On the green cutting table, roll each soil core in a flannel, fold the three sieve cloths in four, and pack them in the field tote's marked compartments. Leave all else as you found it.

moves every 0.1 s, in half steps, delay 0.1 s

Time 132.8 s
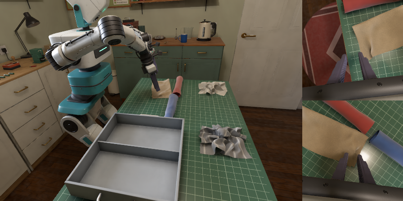C530 R504613482527596507525500403027e462517413 L504613552527596492472500404035e451543623

R496502523500506503500 L521500469501494510500
R495502535498510504500 L531502451502492514500
R493502545498514504500 L539502436505490517500e588480431
R491502549500514506500 L540500432504490519500e587480415
R493502548501514504500 L542498431504490519500
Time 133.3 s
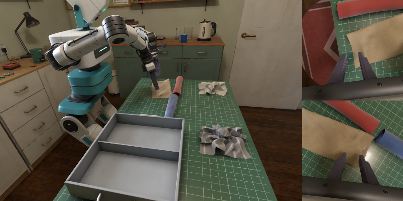C530 R502613489524597504517500401038e465518421 L511614542517598496478500402035e467541612

R491502549500514503500 L540500432504488519500
R491504549498514504500e507502557 L539500430502490517500
R493508545500514506500 L529504432504492516500
R495510541501512504500 L516510435504492516500
R496514539501512504500 L508516438501492516500
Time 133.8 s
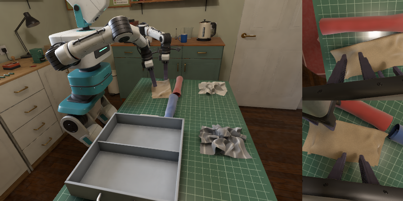C530 R500614501521598501505500400038e467520435 L521613524501600500487500401035e485539587

R496516537500512503500 L505518444500494514500
R498520527500508503500 L503522456501496510500
R499522517501506501500 L499526470500496506500
R500520508 L502524484500498503500
R500514503 L502516496
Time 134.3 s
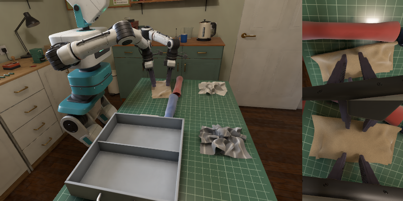C530 R499620511517599499494500400038e468525445 L522619509486599501493500400035e491544571

R500506500 L500508500
hold
hold
R500500500
L500500500
R500506500 L497506500e500496500
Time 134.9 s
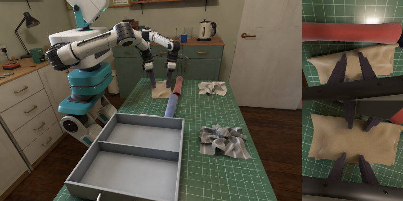C530 R499621511517599499494501400038e468526445 L522622509486599501493500400035e491545570

R500512500 L494512500
R500514500 L496514501
R500514500 L499514501
R500510500 L499510501
R500506500 L500510500
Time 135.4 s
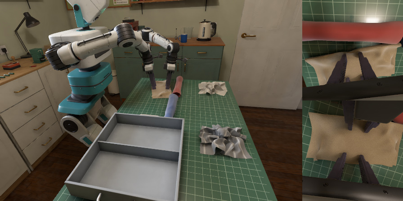C530 R499624511517599499494501400038e469527446 L521624509486599501493500400035e491546570

R503504500
R504502499 L504508502
R507502499 L507504502
R511502498 L508502500
R513502499 L510502499
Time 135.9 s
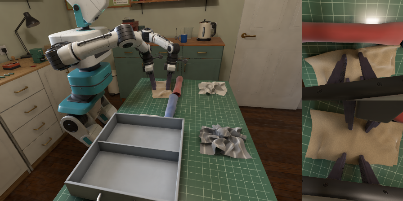C530 R500625511517599499494501400038e469528446 L522625509486599501493500400035e491546570

R513502499 L513502499
R511502500 L511502500
R510502499 L510502499
R510502499 L510502499
R510502499 L508502500
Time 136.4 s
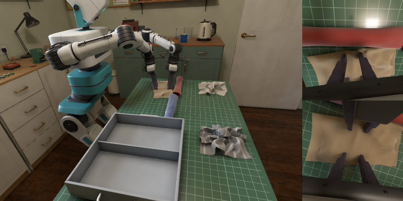C530 R503625511517599499494500400038e469529446 L524625508486599501493500400035e491547568

R506498500 L506502500
R500494500
R494490500
R490490501
R483494502
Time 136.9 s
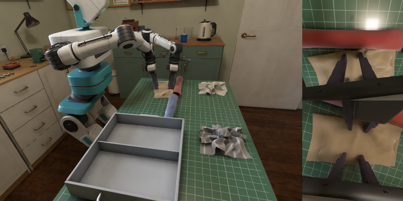C530 R503624511517599499493501400038e469528446 L526625508486599501493500400035e491547567

R480498502
R482502501
R484502501
R490502501
hold
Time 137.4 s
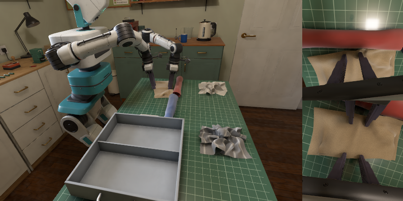C530 R498623511517598499493501400038e469526445 L526625508486599501493500400035e491547567

hold
hold
R508500500499498496500
R516498502499494493500
R516500502500492492500
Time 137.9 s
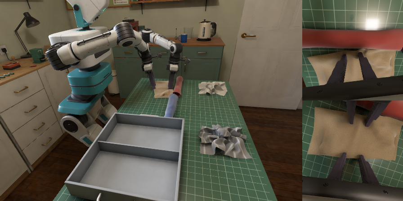C530 R499623511519598499495500400038e468526446 L526625508486599501493500400035e491547567

R514502500500494492500
R510506499
R503510500
R501508501
R500506500 L501504499
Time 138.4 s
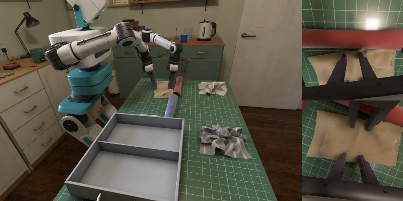C530 R502624511524597500498500400038e468526446 L526625508486599501493500400035e491547567

hold
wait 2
R500504500500500500497 L500504500500500500497
R501504499500500500496
R500504500500500500508
R500504500500500500497 L501504499500500500508
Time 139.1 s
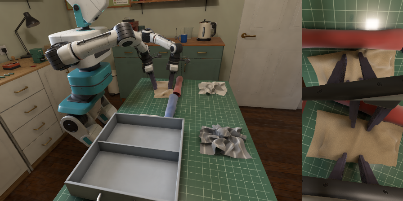C530 R502625511524597500498500400034e468526446 L526625508486599501493500400035e491547567

L501504501500500500497
L501504501
hold
R500504500500500500497 L501504501500500500508
L501504501500500500497
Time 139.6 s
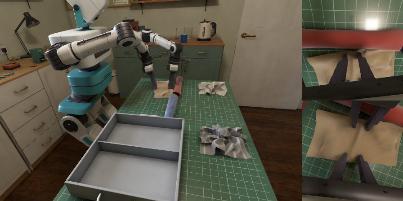C530 R502625511524597500498500400030e468526446 L526625508486599501493500400029e491547567

R500504500500500500497
hold
R500504500500500500497
hold
R500504500500500500497 L500504500500500500497
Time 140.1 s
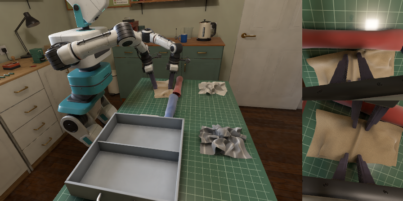C530 R502625511525597500498500400025e468526446 L526625508486599501493500400026e491547568

hold
R500504500499500501497 L500504500500500500497
hold
R500504500500500500497 L500504503501500501497
hold
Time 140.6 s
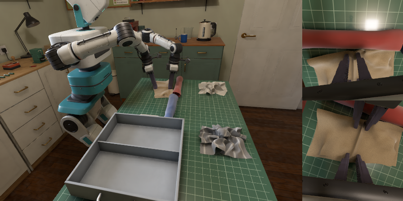C530 R502625512524597499498500400017e468526447 L526625508486599501493500400018e491547568

R500504500500500500497 L499504501500500500497
hold
R500504500501500501497 L500504503500500500497
hold
R499504499499500501497 L501504501501500501497
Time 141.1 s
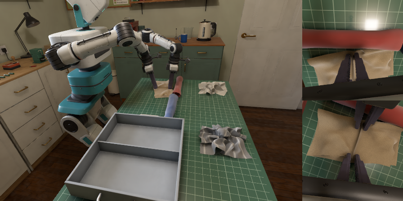C530 R502625511524597500498501400013e468526446 L526625508486599500493499400013e491547568

hold
L500504503500500500497
hold
L501504501503500500497
hold
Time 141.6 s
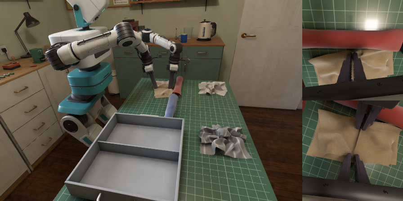C530 R502625511524597500498500400011e468526446 L526625508486599500493499400002e491547568

L501504501500500500500
hold
hold
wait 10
R497504500 L499500501
R494504500 L496498501
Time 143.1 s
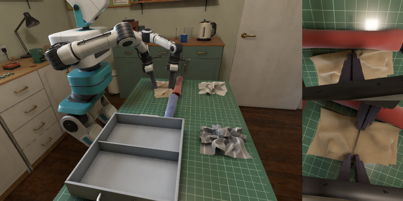C530 R502625511524597500498500400011e468526446 L526625508486599501493500400002e491547568

R489504500 L493496501
R484504501 L489496500
R482504501 L486496500
R479504501 L483498499
R479502501 L483500499
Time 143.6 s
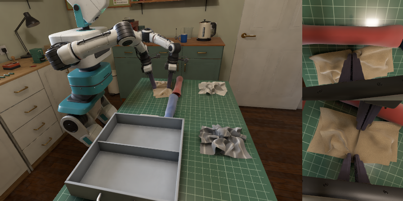C530 R499625511524597500498500400011e468525446 L523624508486599501493500400002e491547569

R482502501e499498501 L484500501e498492507
R484502501e497494500 L489500500
L492500500
R494494500 L496496501
R496486501 L499492501
